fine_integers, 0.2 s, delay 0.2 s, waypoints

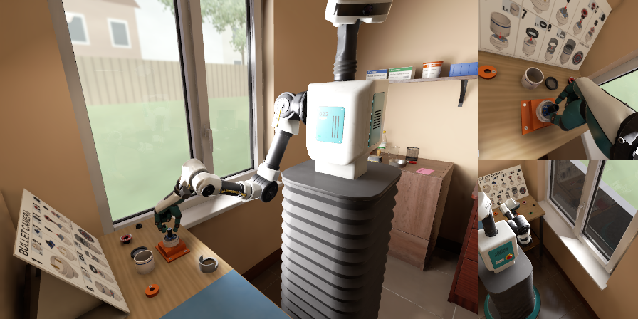R 473 -352 83, -1 -1 -100, 79 -62 0, 12, tips 15 28 124, 15 66 125, 7 43 69, -10 40 62, -21 40 56. Base. Camera 742 326 520, -64 -72 -28, -74 68 -5
47257,-35237,8327,28182,13678,-165,1153,1520,2769,12411,1498,6574,12517,670,4269,6917,-990,4005,6161,-2145,3952,5585,0,0,0

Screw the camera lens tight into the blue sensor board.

47232,-35164,8285,24204,19980,-13,1097,1547,2798,12412,1458,6547,12503,666,4319,7327,-991,4006,6355,-2074,3915,5813,41,28,7
